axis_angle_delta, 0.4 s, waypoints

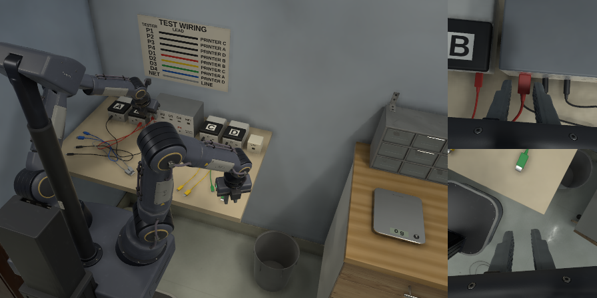R 277 -380 134, 18 11 -98, 50 -86 -1, 22. L 660 108 100, 43 0 -90, 0 -100 0, 27. Base. Camera -548 -594 1116, 72 21 -66, 31 -95 3

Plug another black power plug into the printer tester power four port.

right position: 3.8 9.7 -1.1; rotation: 0.11 -0.20 0.97 9.0; gripper: 1.5
left position: -8.0 4.0 3.2; rotation: 0.06 0.45 -0.89 5.3
